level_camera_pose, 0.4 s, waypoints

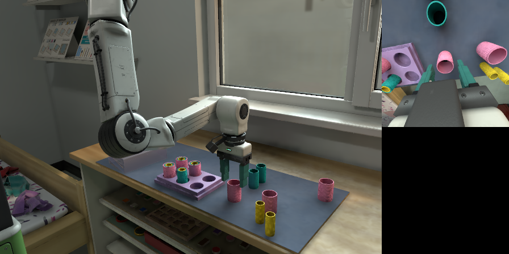R 110 470 901, 0 100 0, 74 0 -67, 58. Base. Camera 549, -2 31 95, 100 5 0
R528617475500600500574500433058 B500500500

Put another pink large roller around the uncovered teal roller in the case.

R527622475500600500574500433042
